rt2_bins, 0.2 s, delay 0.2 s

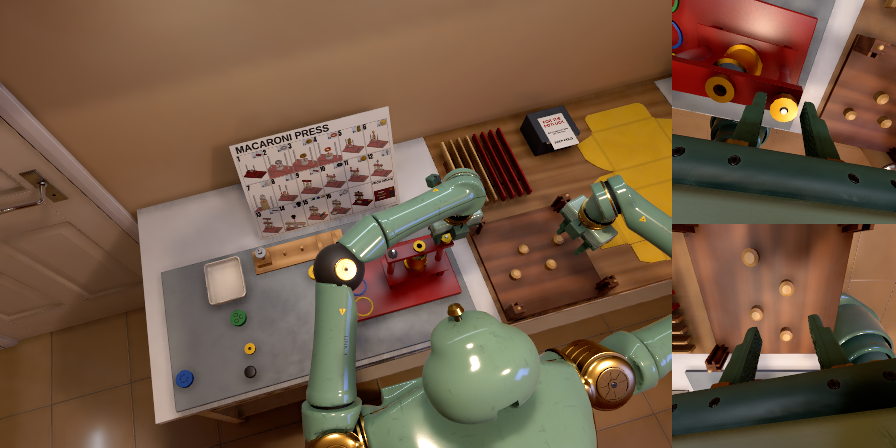R 385 -408 182, 0 0 -100, -97 -23 0, 50. L 462 -120 218, 0 0 -100, 2 -100 0, 37. Base. Camera 75 193 1240, 43 -6 -90, -26 -96 -5

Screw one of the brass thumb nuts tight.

0 128 128 128 128 128 128 138 128 127 128 129 127 206 216 128 128 128
